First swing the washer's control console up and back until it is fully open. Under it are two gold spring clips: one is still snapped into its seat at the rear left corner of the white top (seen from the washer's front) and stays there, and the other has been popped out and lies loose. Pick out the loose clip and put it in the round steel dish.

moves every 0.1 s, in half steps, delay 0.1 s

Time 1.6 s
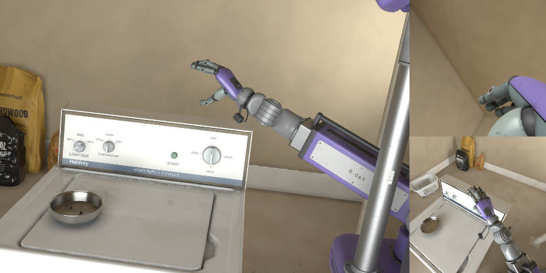C521 R507589595418530549468405503093t515490622i521603619m504605623r487605619l472602598e577606558

R591532564552474485500
R600532560552476485500
R608536554552480485500
R615540548551482487500
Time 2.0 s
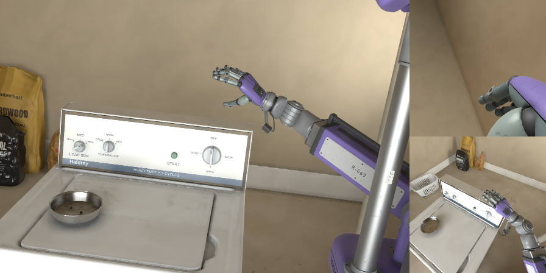C521 R526595608413522544461416463093t515490622i521603619m504605623r487605619l472602598e595611578

R615548539550482488500
R614554533546484490500
R610564529543486489500
R606570524541488490500
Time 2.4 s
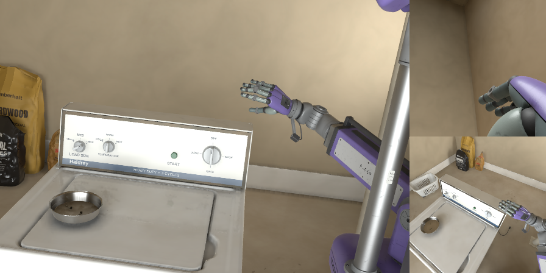C521 R549605616409513540461437433093t515490622i521603619m504605623r487605619l472602598e614617593

R596582522539488489500
R587592522537490490500
R573604524535490490500
R560612525533490489500
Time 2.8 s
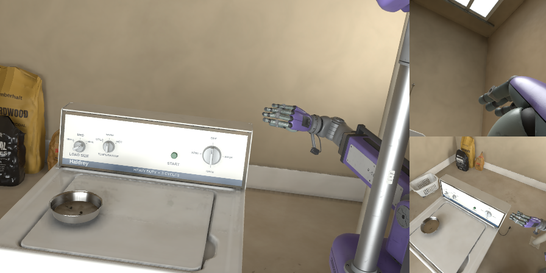C521 R568623620407508536464460416093t515490622i521603619m504605623r487605619l472602598e630626602

R546616527528490489500
R534616526528490489500
R524610524524490491500
R516600521521492493500
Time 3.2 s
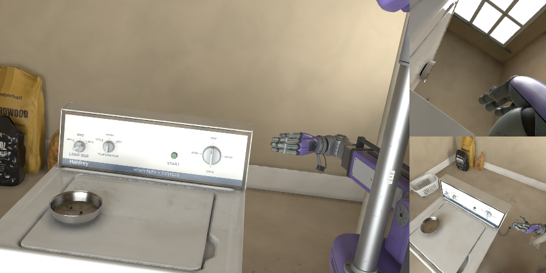C521 R576646625405506531468480407093t515490622i521603619m504605623r487605619l472602598e638641610

R512588516517492494500
R509578511515492495500
R508566507514492496500
R507554506511494495500
